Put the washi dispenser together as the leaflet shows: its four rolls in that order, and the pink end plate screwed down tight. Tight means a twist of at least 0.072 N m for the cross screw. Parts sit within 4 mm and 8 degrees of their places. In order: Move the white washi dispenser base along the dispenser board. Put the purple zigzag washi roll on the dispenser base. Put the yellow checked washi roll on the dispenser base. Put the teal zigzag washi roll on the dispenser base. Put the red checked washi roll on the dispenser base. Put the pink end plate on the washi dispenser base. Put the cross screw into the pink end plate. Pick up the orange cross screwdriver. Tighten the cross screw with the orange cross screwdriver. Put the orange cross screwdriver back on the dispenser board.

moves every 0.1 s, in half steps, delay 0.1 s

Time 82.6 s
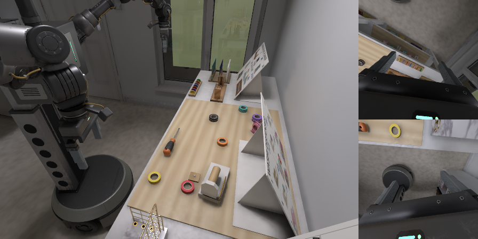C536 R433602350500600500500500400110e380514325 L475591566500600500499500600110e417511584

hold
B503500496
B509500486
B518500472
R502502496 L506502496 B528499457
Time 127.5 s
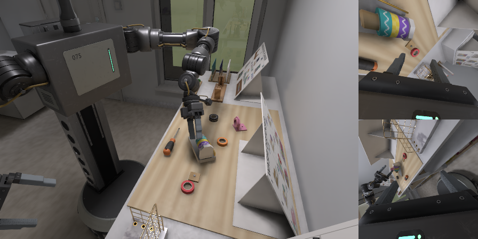C536 R412614317571563532452576457110e307584319 L512625387510576435519435427066e532559487

L477522430509584437500
L477530435509584437500
L480532438509584437500
L482538444508586437500e474492427
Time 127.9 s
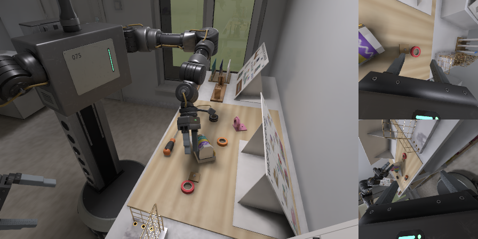C536 R412614317571563532452576457110e307584319 L507631371505578437442451435066e527557468

L484542452507586438500
L489546459506584440500
L493546470503572450500
L495544479502556461500
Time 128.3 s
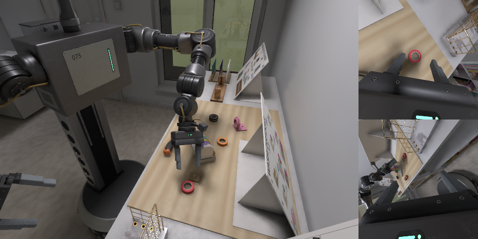C536 R412614317571563532452576457110e307584319 L505639362502579439403487479066e522557456

L496528491502532479500
hold
L502500501
hold
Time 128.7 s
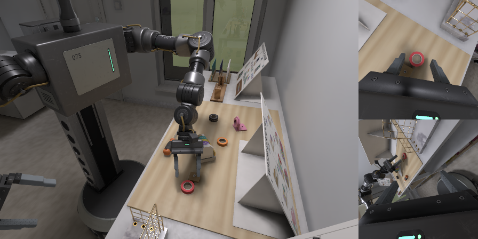C536 R412614317571563532452576457110e307584319 L504644360501580440400500499066e521558454

hold
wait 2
L498520495
L499540488
L498552486
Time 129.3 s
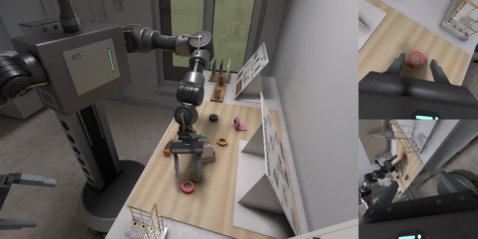C536 R412614317571563532452576457110e307584319 L504646359501580440400500498066e520561452

L502544487
L500540491
L499532493498500499500
L500520496
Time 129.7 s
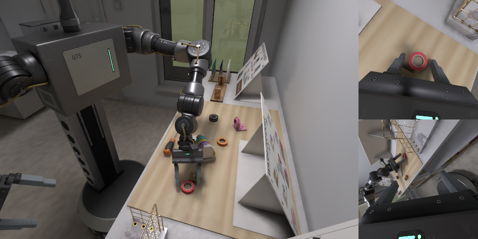C536 R412614317571563532452576457110e307584319 L504655357500580440400499498066e519567450

hold
L500500500
L497500501500500500477
hold
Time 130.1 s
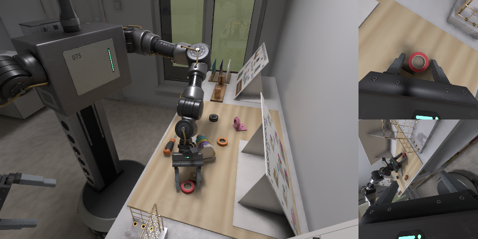C536 R412614317571563532452576457110e307584319 L504657356501580440400500499066e518568450

hold
hold
hold
hold
L490472511499498502494e506470505
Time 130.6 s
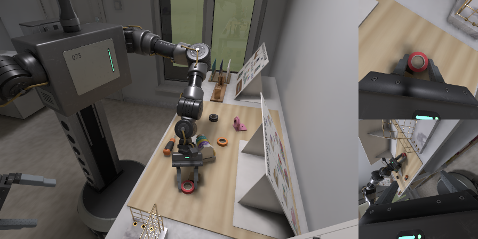C536 R412614317571563532452576457110e307584319 L504657356501580440400500499048e518568450

L480446521499492506500e512456515
L476426539496468521500e527458540
L476430555495444540500e533478559
L484438571491426554500e535494576
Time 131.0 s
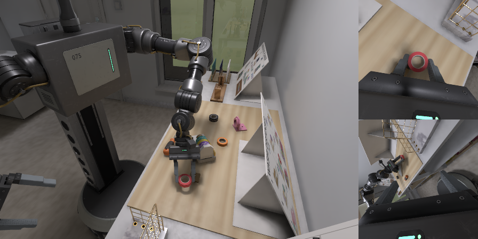C536 R412614317571563532452576457110e307584319 L501648360502579439401495491048e521562453

L493450575490420560500e535500581
L499464582489418562500
L505470588488418563500
L508482594488420563500
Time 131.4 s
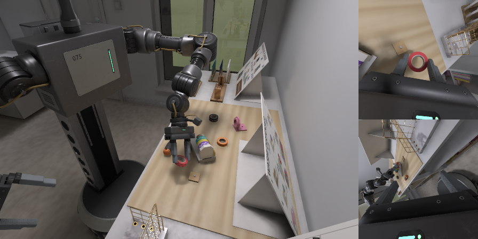C536 R412614317571563532452576457110e307585319 L499637377506575435433454441048e529563474

L514486597485420564500
L516494596484422566500e515524613
L521498596484424568500
L524504590484426568500
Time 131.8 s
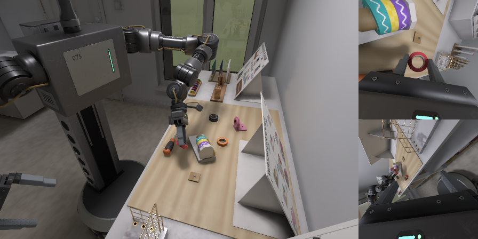C536 R412614317571563532452576457110e307585319 L501635393509572431488432428048e532567490

L527510588481426569500
L530514578481426569500
L531518572478428570500e474530613
L533520559478428570500e474526596
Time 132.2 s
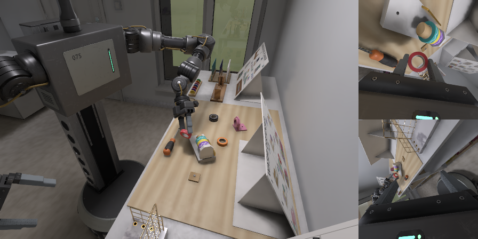C536 R412614317571563532452576457110e307584319 L506636412513567427561437452048e529575519

L534524548477430571500
L534526531477432571500
L534528517476436569500
L532530503479446559500
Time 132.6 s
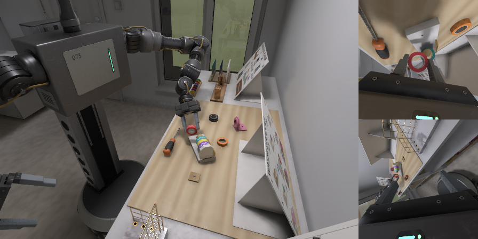C536 R412614317571563532452576457110e307584319 L512641420517563425594467493048e524579531

L530528490484460546500
L517516488492478525500
hold
L500500500499498502500
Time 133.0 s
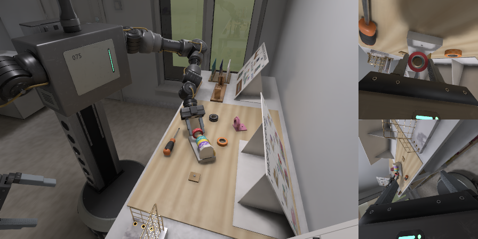C536 R412614317571563532452576457110e307584319 L518646419519560423597500524048e522584532

hold
hold
hold
hold
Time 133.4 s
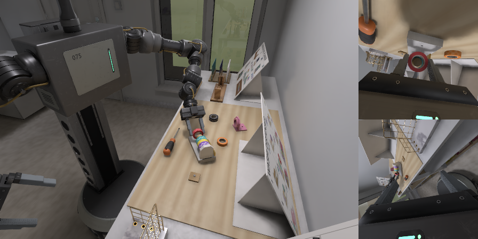C536 R412614317571563532452576457110e307584319 L517646419519560423597500524048e522584533

L503500490
L505500482
L506500479
L506500479
L506500474
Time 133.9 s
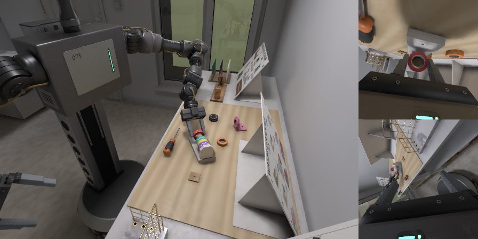C536 R412614317571563532452576457110e307584319 L518646416519560423597500524048e523585529

L506500470
L507500472
L505500480
L503500490
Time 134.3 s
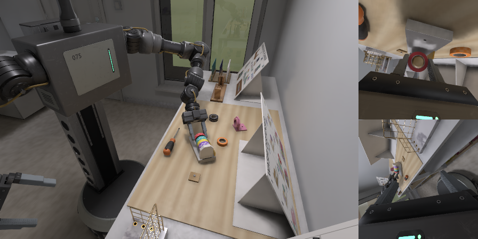C536 R412614317571563532452576457110e307584319 L520646411519560423597500524048e525585524

hold
hold
hold
L501500498498500499510
L501500498498498499509
